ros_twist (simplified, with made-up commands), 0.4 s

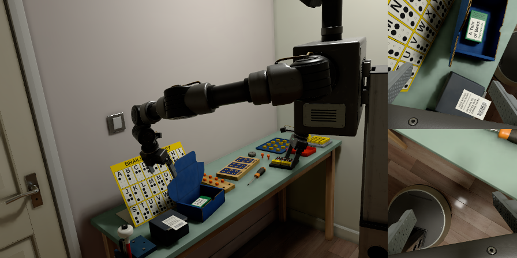R 264 -292 153, 34 17 -92, 45 -89 0, 110. L 665 190 243, -2 -37 -93, -100 5 0, 110. Base. Camera -99 1133 751, 51 -82 -27, -86 -50 -10

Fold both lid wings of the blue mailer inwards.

right_twist: {linear: {x: 0.184, y: 0.065, z: 0.045}, angular: {x: -0.01, y: 0.00, z: 0.53}}
right_gripper: {position: 0.110}
left_twist: {linear: {x: 0.000, y: 0.000, z: 0.000}, angular: {x: 0.00, y: 0.00, z: 0.00}}
left_gripper: {position: 0.110}
cmd_vel: {linear: {x: 0.000, y: 0.000}, angular: {z: 0.000}}
